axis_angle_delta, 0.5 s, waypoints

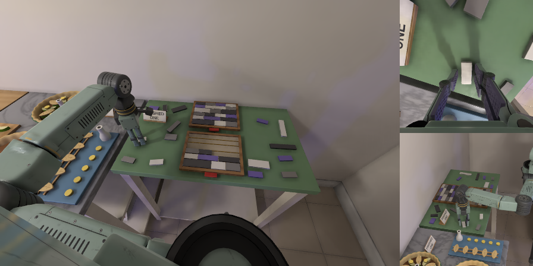R 524 418 821, 0 0 -100, -79 -61 0, 36. Base. Head 22 48. Camera 229 29 1314, 62 25 -74, 37 -93 0

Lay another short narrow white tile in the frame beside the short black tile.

position: -0.1 0.0 0.0; rotation: 0.09 -0.11 -0.99 0.5; gripper: 1.6
base: 0.0 0.0 0.0
